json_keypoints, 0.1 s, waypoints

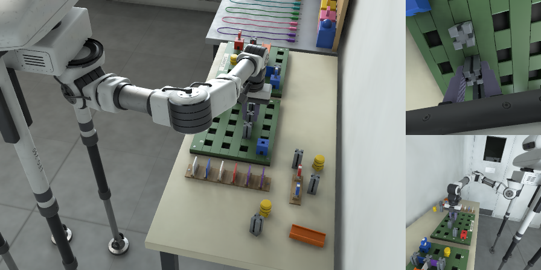R 675 210 880, 1 0 -100, -100 2 -1, 25. Base. Camera 760 -872 1807, -16 71 -69, 98 22 0
{"arm": {"points": [674.4, 209.6, 999.7, 697.8, 209.7, 879.9, 652.7, 210.4, 879.5]}, "base": [0.0, 0.0, 0.000]}

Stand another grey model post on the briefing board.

{"arm": {"points": [674.4, 209.5, 1000.1, 702.8, 209.5, 880.3, 647.6, 210.3, 879.9]}, "base": [-0.3, -0.1, 0.000]}
